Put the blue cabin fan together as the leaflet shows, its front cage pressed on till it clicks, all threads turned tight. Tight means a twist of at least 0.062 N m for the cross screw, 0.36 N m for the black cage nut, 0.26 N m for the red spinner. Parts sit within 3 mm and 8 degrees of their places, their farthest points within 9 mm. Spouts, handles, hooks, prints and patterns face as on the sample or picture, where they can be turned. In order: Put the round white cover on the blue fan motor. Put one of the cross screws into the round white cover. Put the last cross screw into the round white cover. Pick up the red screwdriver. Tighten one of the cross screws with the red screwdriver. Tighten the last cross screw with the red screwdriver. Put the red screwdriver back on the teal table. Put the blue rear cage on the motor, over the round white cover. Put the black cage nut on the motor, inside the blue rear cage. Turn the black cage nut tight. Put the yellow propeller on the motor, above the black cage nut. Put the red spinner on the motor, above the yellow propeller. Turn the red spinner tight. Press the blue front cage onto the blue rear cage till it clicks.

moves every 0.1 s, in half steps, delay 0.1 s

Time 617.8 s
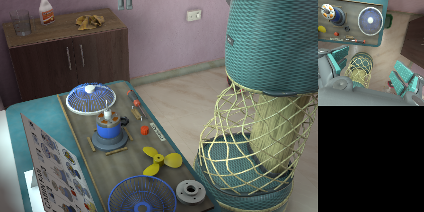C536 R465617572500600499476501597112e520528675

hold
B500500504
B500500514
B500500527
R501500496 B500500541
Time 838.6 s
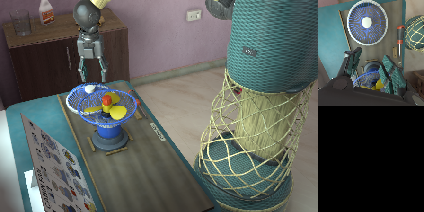C536 R439667529500600501600500506059e503527588

R459558596500454500500e432524576
R469568576500458500500e435532559
R479570556500464500500e440536541
R486558532500474500500
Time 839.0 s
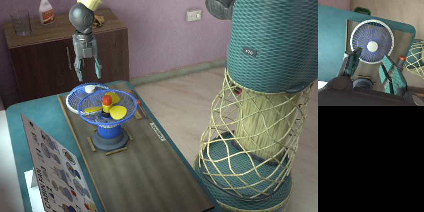C536 R432678546500600500594500535059e492532600

R493538512500484500500
R500518503500492500500
hold
hold
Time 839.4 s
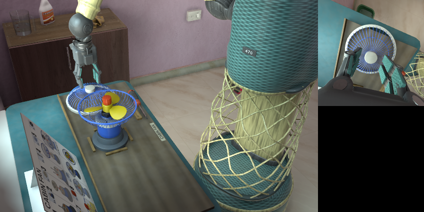C536 R430687551501600500588499548059e485537603

hold
R502508497
R506518495
R505526496
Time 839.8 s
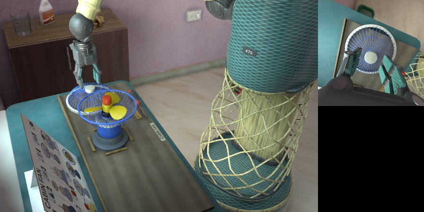C536 R430688550501600500588500548059e485537603

R501528498
R500526500
R500518500
R503510500
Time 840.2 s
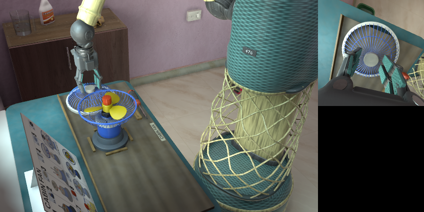C536 R430694550501600500588499548059e483540599

hold
hold
R500498500499500502460
R500498500499500502460
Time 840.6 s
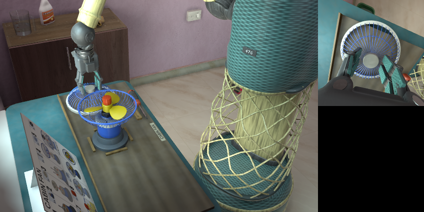C536 R430695550501600500588500548059e482541599

R500498500500500500460
R500500500503500500460
R500502500
R501502498500500500500
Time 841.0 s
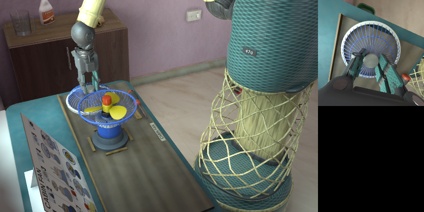C536 R430695550500600500588500548037e483540599

hold
hold
R500490500
R500474500
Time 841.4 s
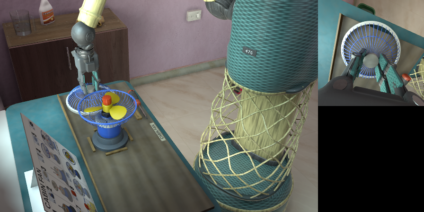C536 R430695550500600500588500548037e483540599

R501446498e521474525
R504420495e534462532
R508398486e546452532
R512386474e553452526
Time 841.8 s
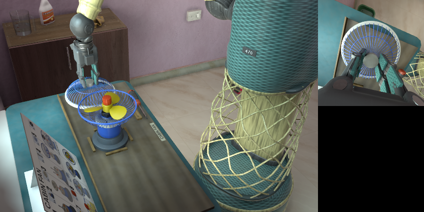C536 R431682549500600500588500548037e490532605

R518386459e557456514
R523392445e554462500
R529404430e549470484
R534418416e544478470
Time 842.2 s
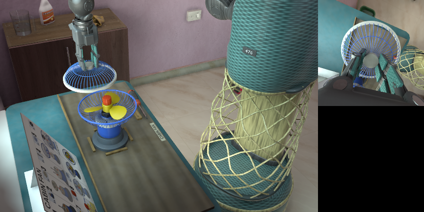C536 R434661542500600500588500548037e499525606

R540436405e539486457
R544448396e533492448
R547464393e529498440
R549474389e526504435
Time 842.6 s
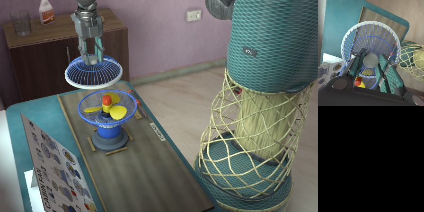C536 R444645519500600500588500548037e510522594

R549484389e523510432
R546492393e521514431
R538506411e515518439
R529520434e507518450
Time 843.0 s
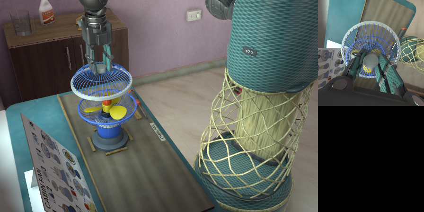C536 R453642499500600501588499548037e514524582

R514534463e495518466
R505544486e488516479
R501542498e488514486
R502534501e490510490
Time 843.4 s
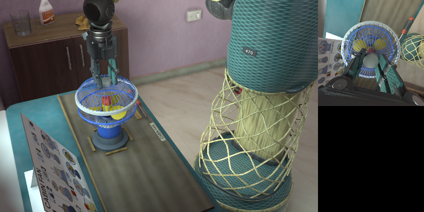C536 R457650489500600500588499548037e513528573

R502518501e495506494
Re498502499
hold
hold
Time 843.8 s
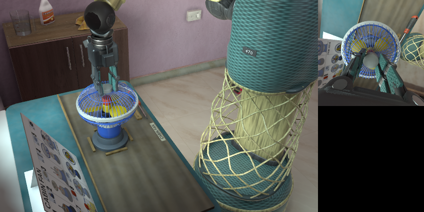C536 R457653489500600500588500548037e512529572

hold
R501502498502500501500
R501506496503500502500
R501512496503500502500
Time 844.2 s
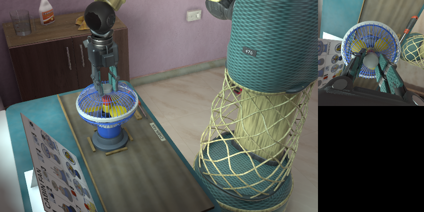C536 R457654489500600501588500548037e513530571

R501516498
R500518500
R502518501
R502518501
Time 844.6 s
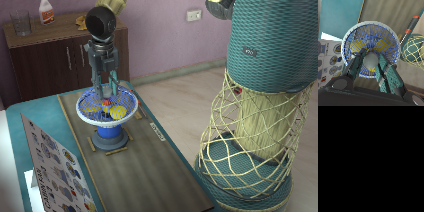C536 R457657488499600501588500548037e512531569

R503518500
R501524498
R501530498
R501532498
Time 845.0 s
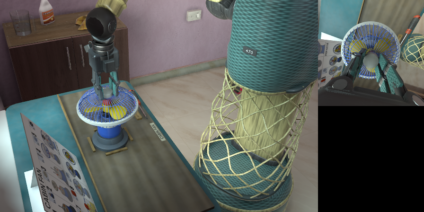C536 R457657488499600501588500548037e512531568

R501536498
hold
hold
R501526498
R501516498
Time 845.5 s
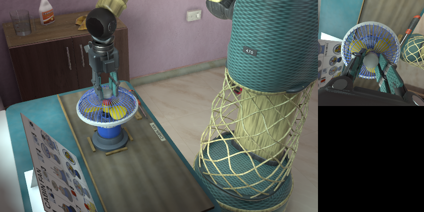C536 R457658488499600501588500548037e512531568

R501508498e496502502
R501502498e495500504
R501498498
R502496497
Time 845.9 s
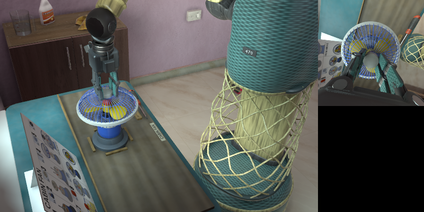C536 R457658489499600501588500548037e512531569

hold
hold
R503498500500500500533
R503498500500500500540
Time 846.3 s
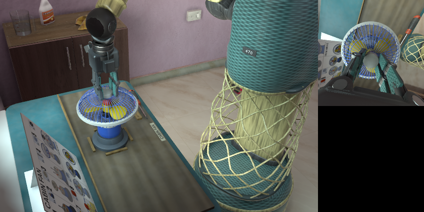C536 R457658489499600501588500548038e512531569

R503486500500500500540
R502468501500500500540
R508442509500500500533
R517426520e528466540
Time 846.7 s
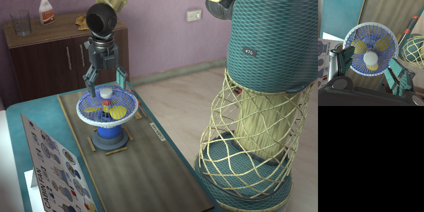C536 R458651489499600501588500548111e515528572

R533422539e536456556
R544432552e544452562
R538450546e538464550
R526470529e524480532
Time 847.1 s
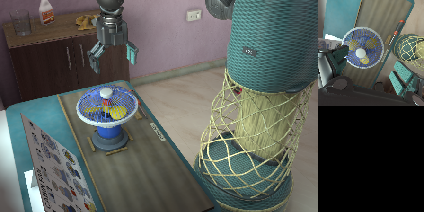C536 R464638497498600501588501548112e521520581

R511490513
hold
R500500500
hold
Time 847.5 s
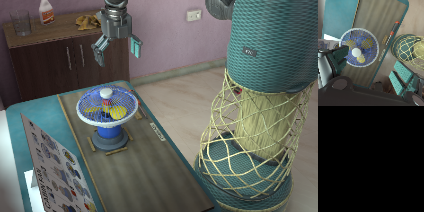C536 R467635500499600501588500548112e525517586

hold
hold
hold
hold
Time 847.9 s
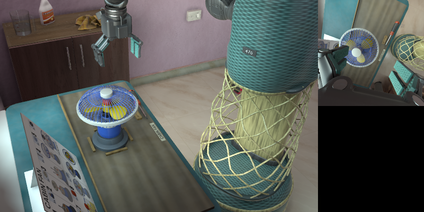C536 R467635500499600501588500548112e525517586

hold
hold
hold
hold
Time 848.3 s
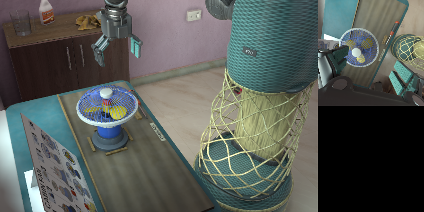C536 R467635500499600501588500548112e525517586

done
